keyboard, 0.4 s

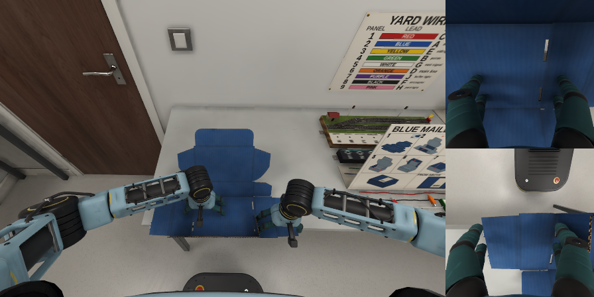R 183 669 186, 0 100 -1, -100 0 1, 112, tips 19 -66 131, 19 64 132, -19 65 131, -19 -66 131. L -66 690 248, 0 100 4, -100 0 2, 112, tips 19 66 131, 19 -66 131, -19 -66 131, -19 66 131. Base. Head 1 53. Camera 1505, 0 80 60, 100 0 0

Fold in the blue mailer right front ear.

R> a8 f1 w1 index 0 3 -1 L> a1 x10
